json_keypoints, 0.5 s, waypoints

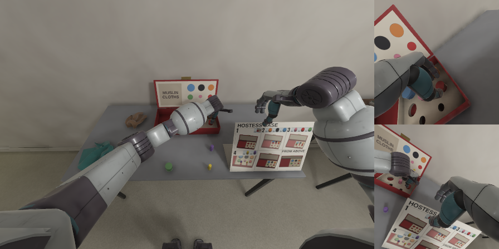R 541 -346 333, 3 0 -100, 100 -6 3, 59, tips 21 18 153, 30 98 155, 5 98 155. L 779 -182 74, 0 0 -100, -99 12 0, 37, tips 21 -29 153, 30 -86 155, 5 -87 155. Base. Head 0 48. Camera 127 0 732, 67 0 -74, 0 -100 0
{"right": {"points": [538.0, -345.8, 452.9, 501.4, -343.5, 332.0, 580.6, -348.6, 334.0], "thumb": [21.0, 18.0, 153.5], "index": [30.0, 97.6, 154.6], "middle": [5.4, 98.0, 154.7]}, "left": {"points": [779.2, -182.2, 194.4, 750.4, -179.0, 74.4, 807.3, -185.9, 74.3], "thumb": [20.9, -28.9, 153.3], "index": [30.1, -85.5, 155.0], "middle": [5.5, -87.5, 154.9]}, "base": [0.0, 0.0, 0.000], "head": [0.000, 0.837]}

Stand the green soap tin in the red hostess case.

{"right": {"points": [537.9, -345.8, 453.1, 501.2, -343.5, 332.1, 580.8, -348.6, 334.1], "thumb": [20.9, 18.1, 153.5], "index": [29.9, 98.0, 154.5]}, "left": {"points": [778.6, -182.9, 215.0, 750.1, -179.6, 95.2, 805.7, -186.4, 94.9], "thumb": [21.0, -29.9, 153.3], "index": [30.1, -86.4, 155.0], "middle": [5.5, -86.2, 154.8]}, "base": [-0.2, -0.1, 0.000], "head": [0.002, 0.836]}
